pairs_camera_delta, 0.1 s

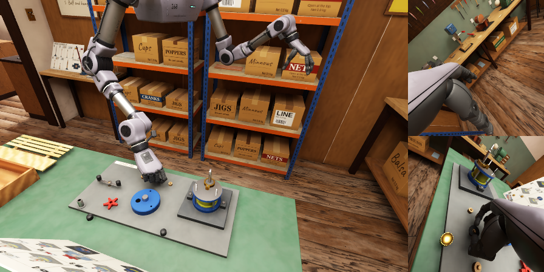R -190 176 802, -3 84 54, 69 41 -60, 10, tips 15 28 108, 22 63 109, 5 44 67, -11 40 59, -27 38 54. L 462 -331 1015, -4 84 54, -83 -33 45, 96, tips 15 12 123, 26 -105 124, 5 -106 125, -16 -106 122, -40 -102 103. Base. Camera 612, 4 -84 -55

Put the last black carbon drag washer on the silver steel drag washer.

R: position x=+2 y=-21 z=-14 grip=-10 thumb thumb_x=+0 thumb_y=+4 thumb_z=-1 index index_x=+0 index_y=-4 index_z=-1 middle middle_x=+0 middle_y=+0 middle_z=-1 ring ring_x=+0 ring_y=+1 ring_z=-1 little little_x=+0 little_y=+1 little_z=-1 | L: position x=+0 y=+0 z=+0 | base forward=+0 left=+0 turn_left=+0.0
